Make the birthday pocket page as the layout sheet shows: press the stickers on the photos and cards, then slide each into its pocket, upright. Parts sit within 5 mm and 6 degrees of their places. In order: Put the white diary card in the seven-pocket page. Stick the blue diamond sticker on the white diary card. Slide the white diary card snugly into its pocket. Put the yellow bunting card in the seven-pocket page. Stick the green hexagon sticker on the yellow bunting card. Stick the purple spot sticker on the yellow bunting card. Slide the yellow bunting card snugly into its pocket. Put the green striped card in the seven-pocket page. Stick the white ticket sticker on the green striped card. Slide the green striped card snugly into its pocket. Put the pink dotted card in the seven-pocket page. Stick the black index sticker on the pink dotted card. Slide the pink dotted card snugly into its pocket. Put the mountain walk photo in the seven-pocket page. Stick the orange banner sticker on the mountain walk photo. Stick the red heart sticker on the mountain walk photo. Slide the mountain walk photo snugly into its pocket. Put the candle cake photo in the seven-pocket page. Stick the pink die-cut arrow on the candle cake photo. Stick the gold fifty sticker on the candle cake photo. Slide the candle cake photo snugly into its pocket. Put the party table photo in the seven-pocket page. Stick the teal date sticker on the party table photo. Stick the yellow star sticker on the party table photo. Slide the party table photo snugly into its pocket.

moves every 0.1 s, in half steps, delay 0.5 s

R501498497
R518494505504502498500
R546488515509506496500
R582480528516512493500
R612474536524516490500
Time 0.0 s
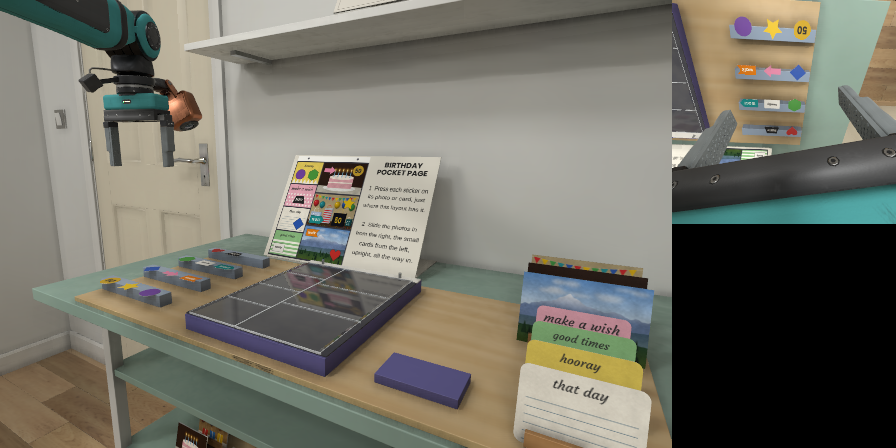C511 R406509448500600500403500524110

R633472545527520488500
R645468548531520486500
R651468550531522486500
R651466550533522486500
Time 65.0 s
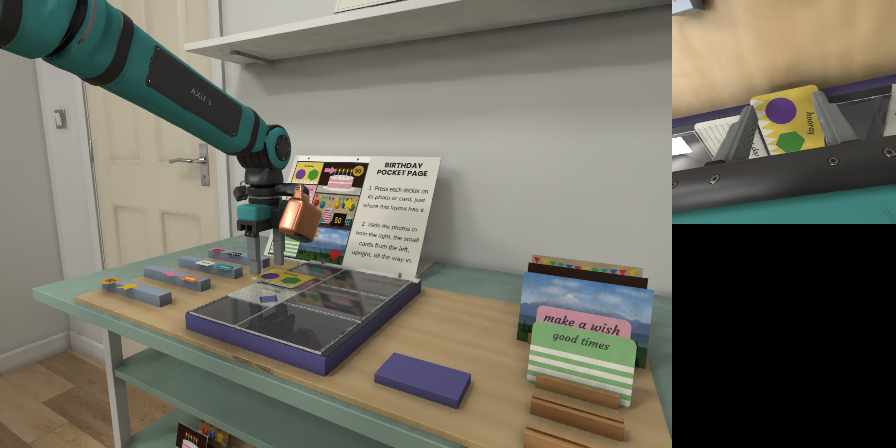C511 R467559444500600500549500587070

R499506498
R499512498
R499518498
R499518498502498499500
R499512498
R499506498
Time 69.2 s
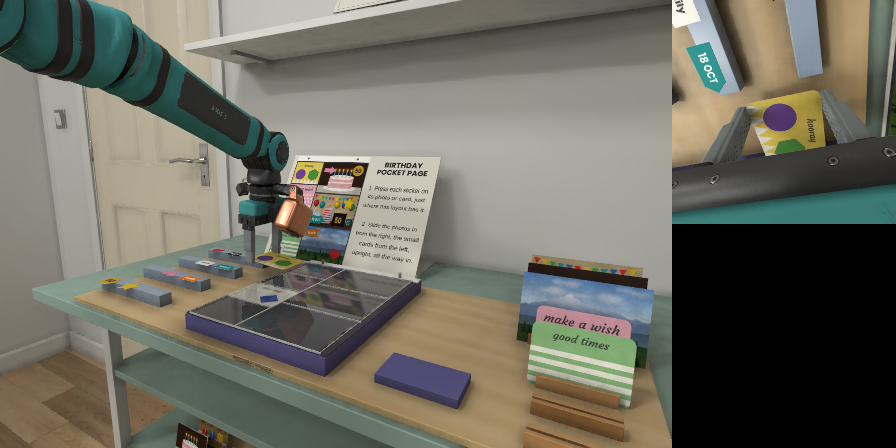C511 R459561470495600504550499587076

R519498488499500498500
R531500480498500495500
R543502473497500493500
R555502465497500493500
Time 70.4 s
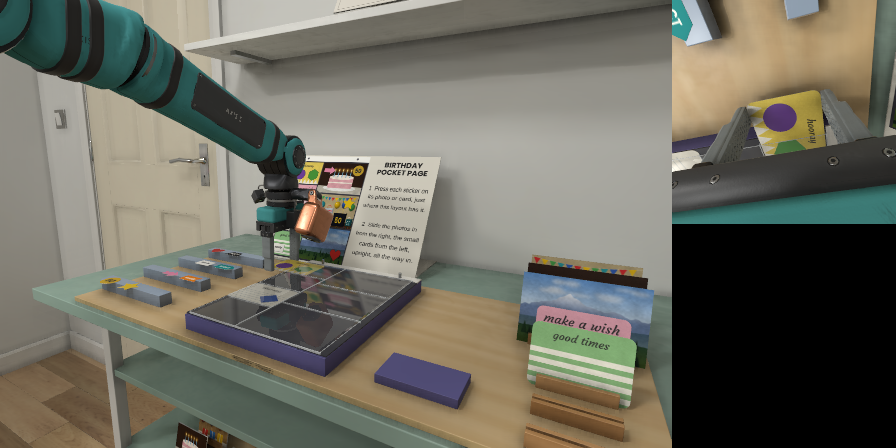C511 R472563463499600501550500587076

hold
R498498501500500500508
R495498502500502500500
R482498510
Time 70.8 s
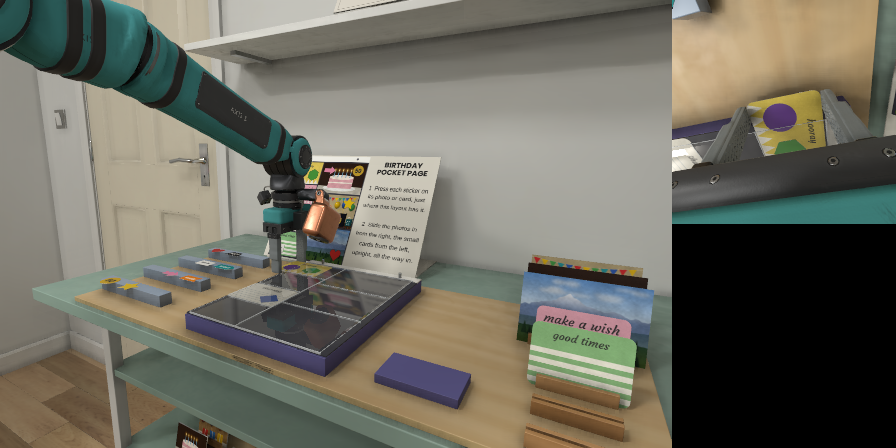C511 R475563461500600500549500587076

R468498516
R463496520
R466496517
R477496512
R487498506500500500472
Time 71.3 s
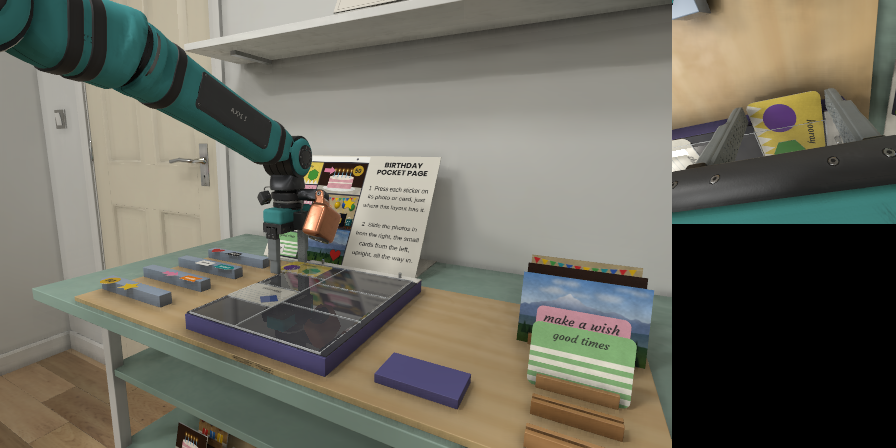C511 R475563462500600500550500587084

R496498500
R501500497
R509498492
R519498488
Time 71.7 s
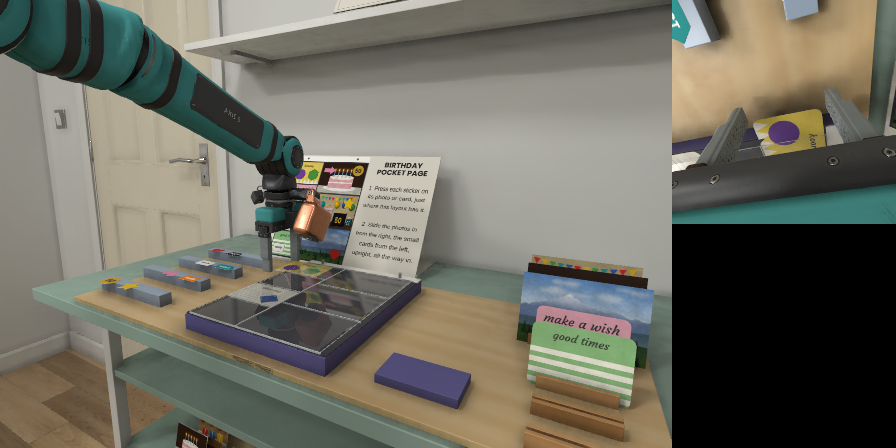C511 R470563464500600500550500586084

R529498481
R536498478
R531498480
R521496484
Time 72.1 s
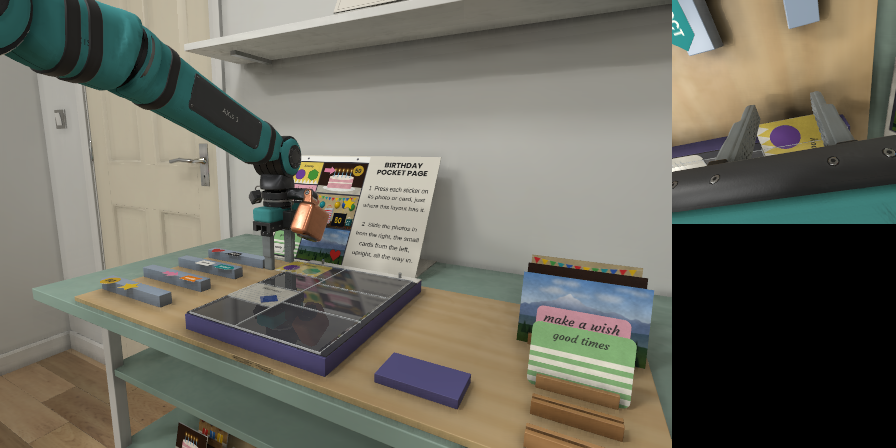C511 R470563465500600500550500586056

R511496491
hold
hold
hold
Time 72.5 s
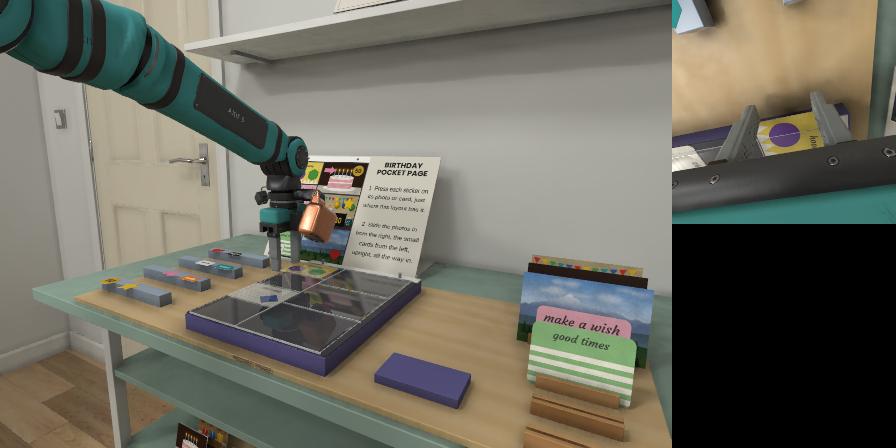C511 R474564462500600500550500586056

R496496500
R492492501500500500468
R497470497499500498500
R507446486496498495500
R534432457490498487500
R561432425481496478500
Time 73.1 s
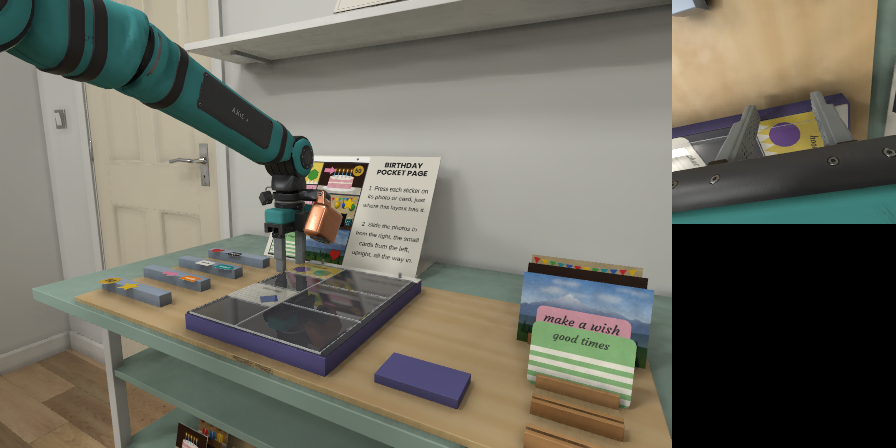C511 R476563461500600500550500587056

R583440400474496470500
R595448389470496467500
R600456380470496465500
R604466378469494463500
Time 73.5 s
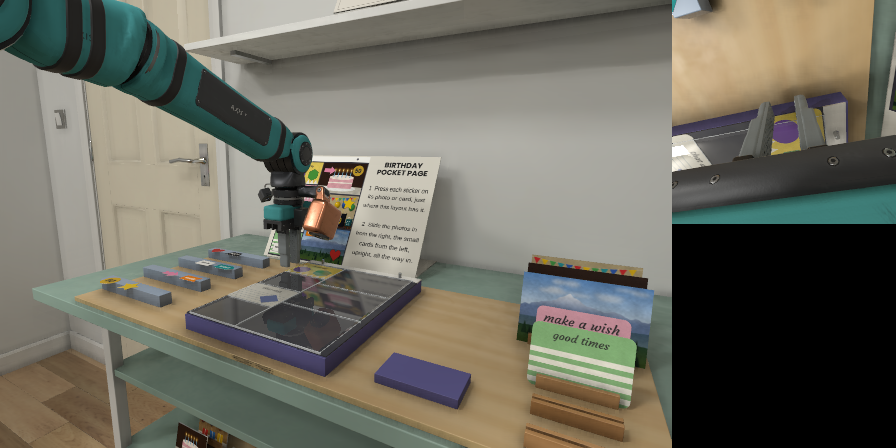C511 R476560461501600499550500587024

R603476376469494463500
R605484376469494463500
R605488376469496463500
R605492376469496463500
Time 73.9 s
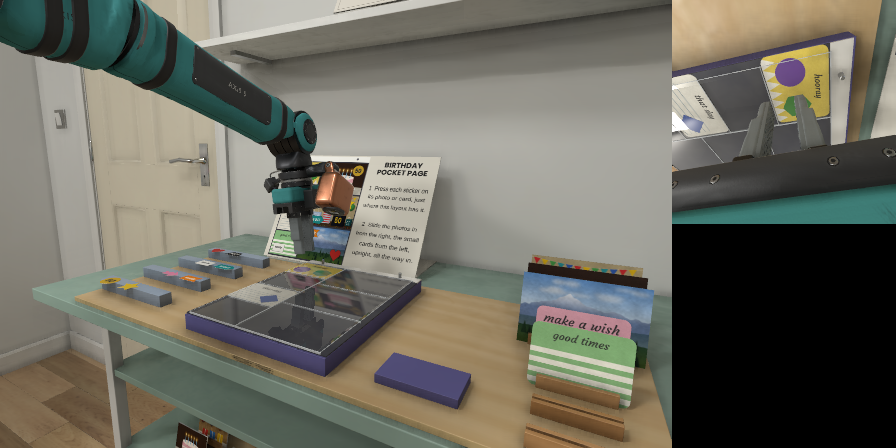C511 R487551449513598489548503587024

R603492376469494463500
R603492376469494463500
R603492376469494463500
R604492378469494463500
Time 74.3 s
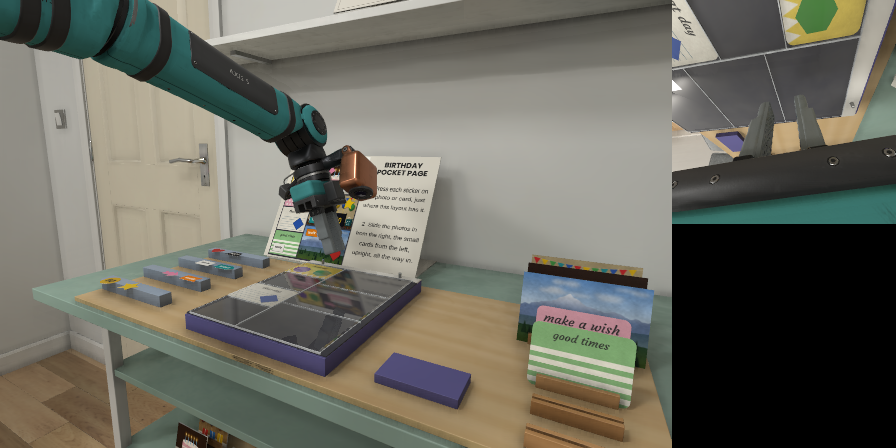C511 R503547431531592475547508588024

R602492379469494463500
R602494379469494463500
R600496380470496465500
R600504384473496468500
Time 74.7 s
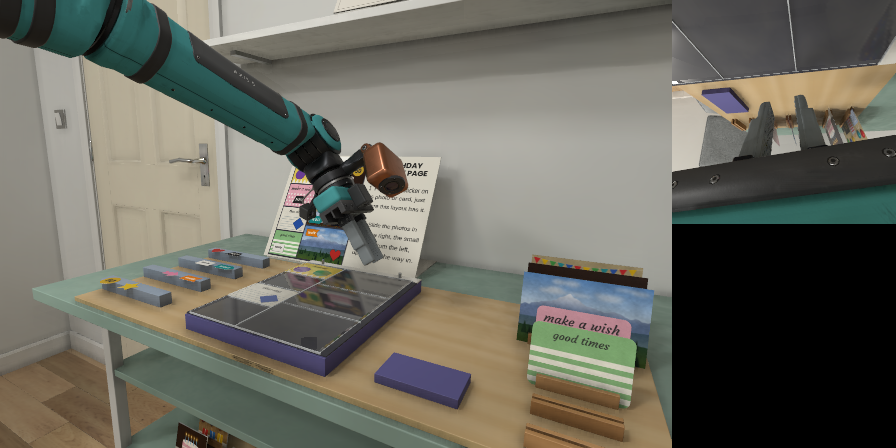C511 R519546412548579463547513588024

R598520394477496473500
R591534408482496479500
R574540429
R554538448
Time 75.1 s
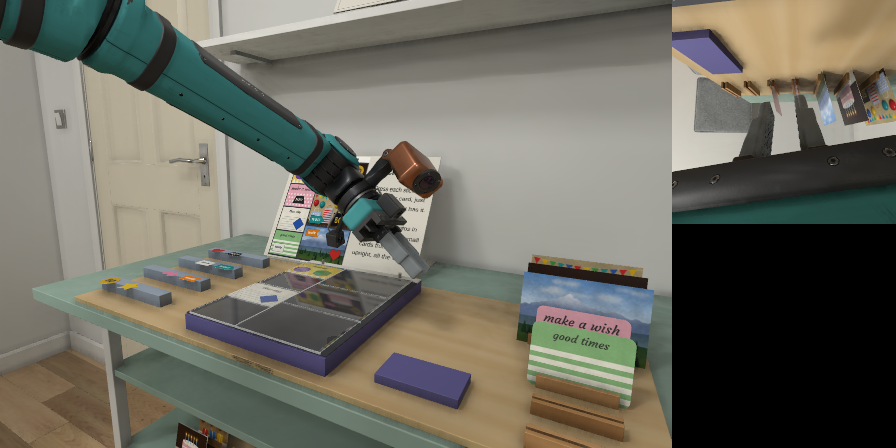C511 R535545394562562453547518586024

R532526469
hold
hold
hold
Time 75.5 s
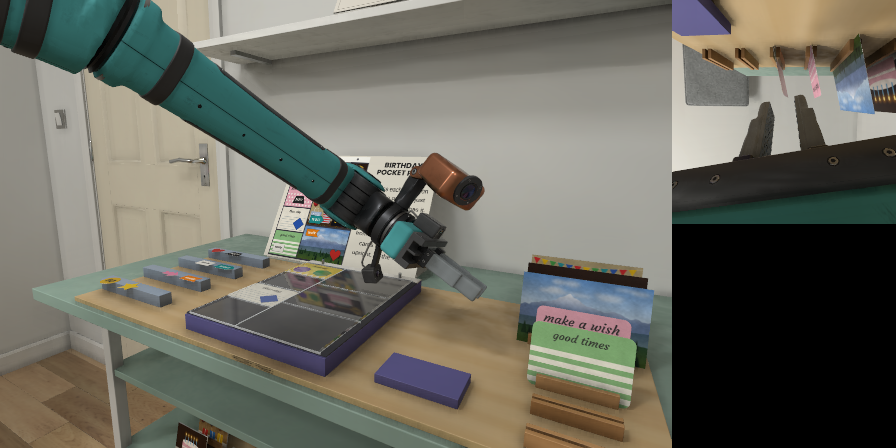C511 R551547377571546447548522585024

hold
R512506488
R525514478
R534520472
